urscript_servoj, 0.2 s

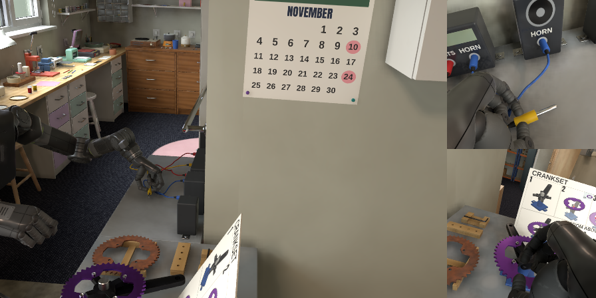R joints 106 103 -85 131 -99 44 -133, 424 -347 1022, 34 38 -86, 94 -13 31, 7, tips 17 31 106, 18 62 108, 6 44 74, -10 40 66, -22 39 60. L joints 39 47 -26 114 48 -73 56, 525 217 856, 6 -43 -90, -99 -16 1, 1, tips 18 -35 106, 18 -58 108, 6 -44 67, -10 -40 59, -21 -40 54. Torso joints 216. Base. Camera 873 -1157 1578, -6 93 -36, 100 8 4
servoj([1.8587, 1.7892, -1.4837, 2.2825, -1.7331, 0.7741, -2.3141]) # right
rq_move(237) # right
set_thumb([0.017, 0.031, 0.106]) # right
set_index([0.018, 0.062, 0.108]) # right
set_middle([0.006, 0.044, 0.074]) # right
set_ring([-0.010, 0.040, 0.066]) # right
set_little([-0.022, 0.039, 0.060]) # right
servoj([0.6776, 0.8230, -0.4473, 1.9883, 0.8413, -1.2826, 0.9699]) # left
rq_move(253) # left
set_thumb([0.018, -0.035, 0.106]) # left
set_index([0.018, -0.058, 0.108]) # left
set_middle([0.006, -0.044, 0.067]) # left
set_ring([-0.010, -0.040, 0.059]) # left
set_little([-0.021, -0.040, 0.054]) # left
set_torso([0.216])
set_base([0.000, 0.000, 0.0000])

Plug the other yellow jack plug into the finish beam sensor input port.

servoj([1.8584, 1.7893, -1.4843, 2.2817, -1.7326, 0.7734, -2.3151]) # right
set_ring([-0.010, 0.040, 0.065]) # right
set_little([-0.021, 0.039, 0.060]) # right
servoj([0.7971, 0.6886, -0.5121, 2.0310, 0.6732, -1.5248, 1.2567]) # left
rq_move(255) # left
set_thumb([0.019, -0.043, 0.102]) # left
set_index([0.020, -0.049, 0.103]) # left
set_middle([0.006, -0.044, 0.064]) # left
set_ring([-0.010, -0.041, 0.058]) # left
set_little([-0.021, -0.041, 0.052]) # left
set_base([0.000, 0.000, -0.0004])
